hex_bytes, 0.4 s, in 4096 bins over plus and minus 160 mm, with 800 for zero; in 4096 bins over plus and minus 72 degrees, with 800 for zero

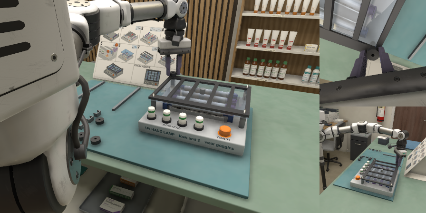R 53 278 785, 0 100 0, -97 0 -23, 27. Base. Camera 394, 0 48 88, 100 -1 0

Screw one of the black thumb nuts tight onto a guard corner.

7F380B8027FC804D6CCEC800800800
